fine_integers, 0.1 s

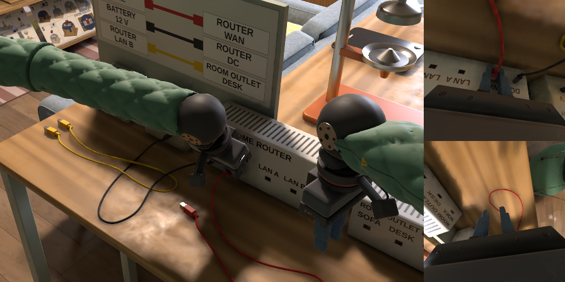R 636 -189 132, 0 0 -100, -99 16 0, 24. L 762 81 46, 50 0 -87, 1 100 1, 14. Base. Camera 89 -380 721, 64 49 -60, 62 -79 1
63586,-18894,13195,-20293,23936,-14,2379,76213,8089,4589,114,26202,55,1377,0,0,0

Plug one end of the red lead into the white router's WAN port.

63584,-18899,13192,-20294,23937,-12,2379,76658,8055,4551,92,26168,61,1,6,3,-2
